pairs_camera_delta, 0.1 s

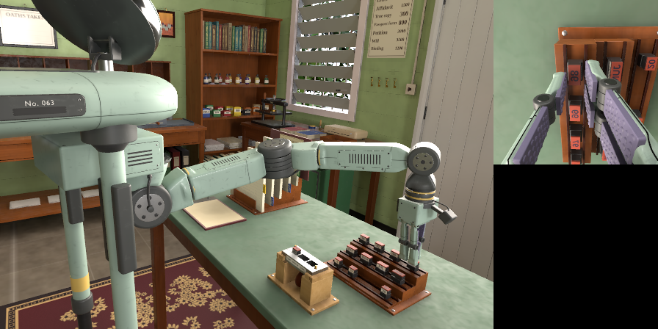R 415 222 867, 2 96 27, -85 16 -50, 19. Base. Camera 534, 4 -96 -27

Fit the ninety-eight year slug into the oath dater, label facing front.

position x=+1 y=+6 z=+2 rotation rx=+0.3 ry=-1.2 rz=+2.7 | base forward=+0 left=+0 turn_left=+0.0
